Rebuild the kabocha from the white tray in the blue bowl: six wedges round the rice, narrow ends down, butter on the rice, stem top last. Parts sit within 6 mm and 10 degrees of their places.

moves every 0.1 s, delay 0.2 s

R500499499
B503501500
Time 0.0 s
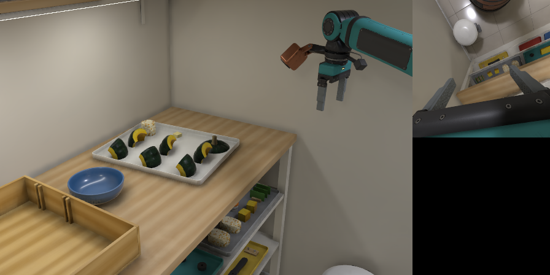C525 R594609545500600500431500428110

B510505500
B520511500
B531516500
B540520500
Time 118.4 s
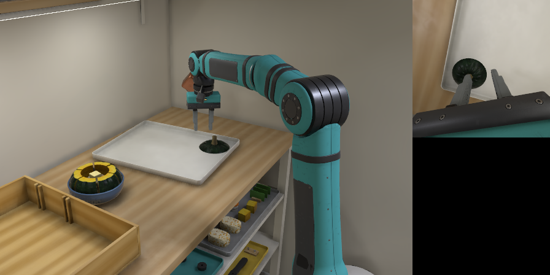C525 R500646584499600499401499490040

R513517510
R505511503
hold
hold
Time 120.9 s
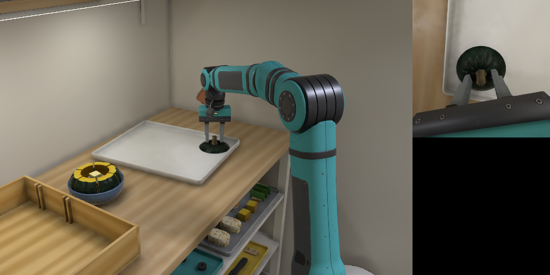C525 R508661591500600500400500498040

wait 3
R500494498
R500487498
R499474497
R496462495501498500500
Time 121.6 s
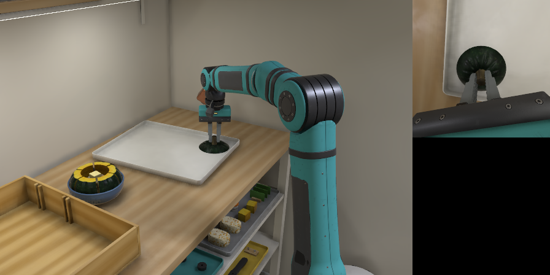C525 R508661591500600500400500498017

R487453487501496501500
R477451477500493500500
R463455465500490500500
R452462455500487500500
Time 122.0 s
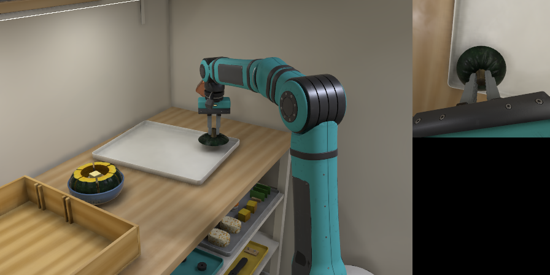C525 R506651590500600500400500497017

R445470448500486500500
R442477444500486501500
R440482443499486501500
R439485443499485501500
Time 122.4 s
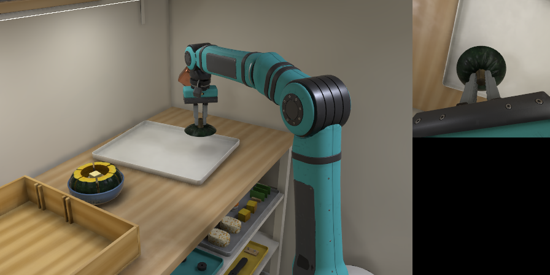C525 R493638578500600501401501484017

R439489443499485500500
R438491443500485500500
R438493442500486501500
R438494441499486501500
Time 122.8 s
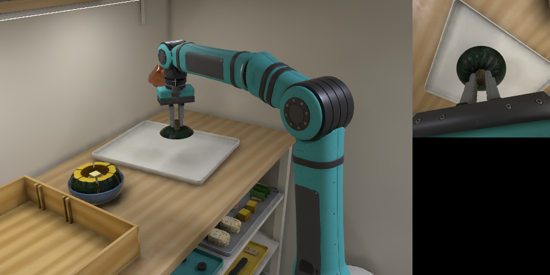C525 R473633560500600500405500468017

R439496442499485501500
R439498442499485500500
R439500442500485501500
R439502442500485501500
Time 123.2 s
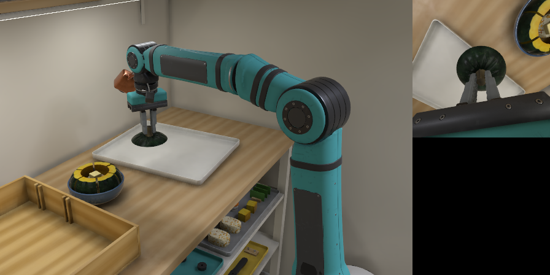C525 R453632542500600501412501453017

R440504444499485501500
R443506447499485500500
R454506457499488500500
R466505468499491501500
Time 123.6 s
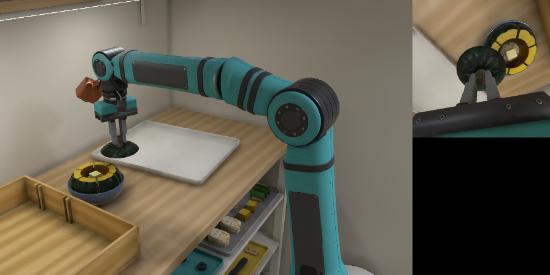C525 R434632523500600501421501439017

R481503482499495501500
hold
hold
hold
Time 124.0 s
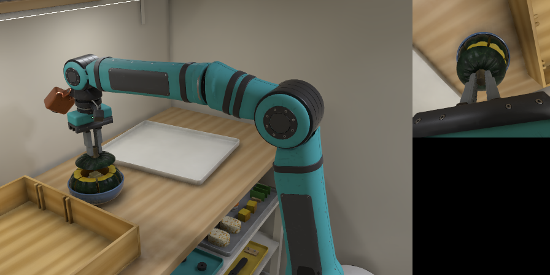C525 R420634512500600500429500430017

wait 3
R502499500
R503499501
hold
hold
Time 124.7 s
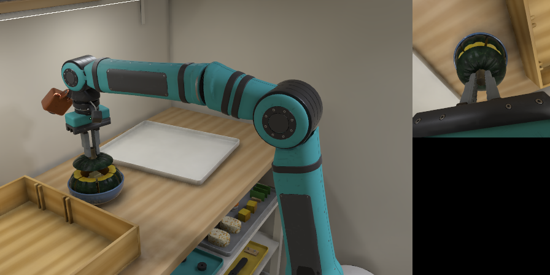C525 R420634511500600500429500429017

hold
hold
R501505499
R501511499500499499500
R501516499
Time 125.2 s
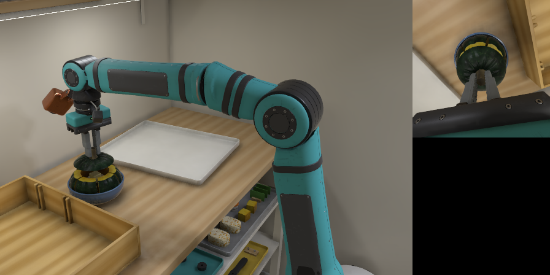C525 R420634511500600500429500429017

R501517500
R501514500
R501510500
hold
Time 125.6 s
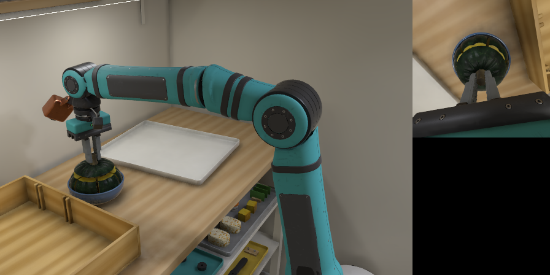C525 R420640511501600500430500429017

hold
hold
R501499500500500500521
hold
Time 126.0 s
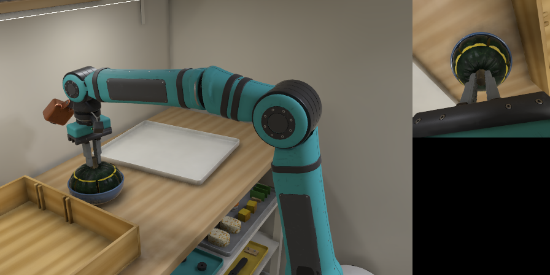C525 R420642511501600500430500429017

hold
hold
R502498500
R502492500
R502485499
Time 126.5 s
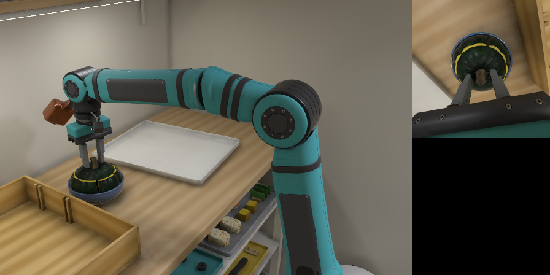C525 R420642511501600500430501429038

R503471498
R507461496
R520453490
R535451483
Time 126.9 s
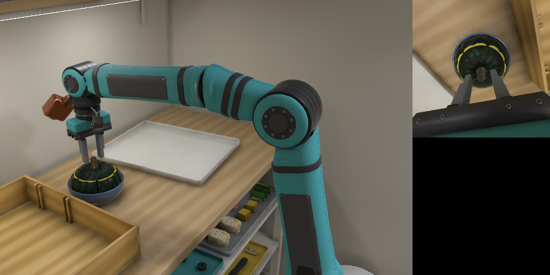C525 R420637511501600500430501429038

R550454474
R559459470
R554470472
R543479478
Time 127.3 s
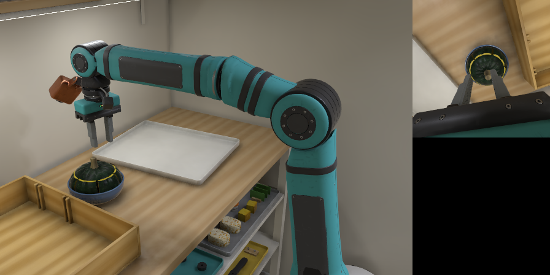C525 R431622505501600500430500429038

R525489487
R512495494
hold
hold
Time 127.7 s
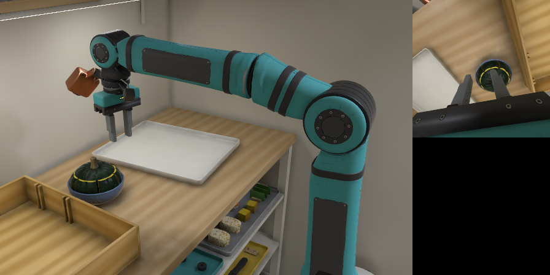C525 R444615499501600500430500429038

hold
hold
hold
hold
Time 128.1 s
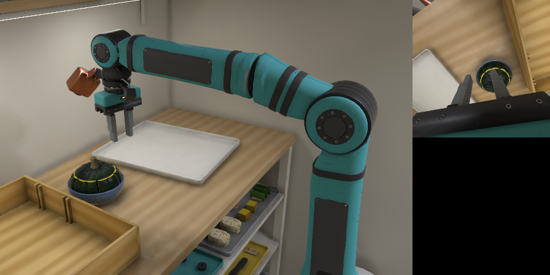C525 R444615498501600500430500429038

hold
hold
hold
hold
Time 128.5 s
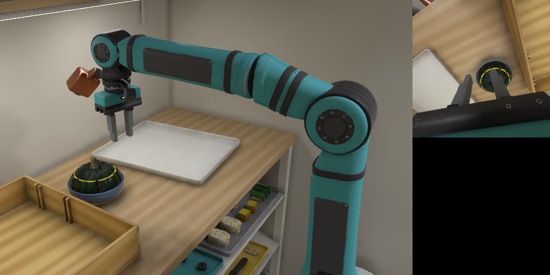C525 R444615498501600500430500429038

done
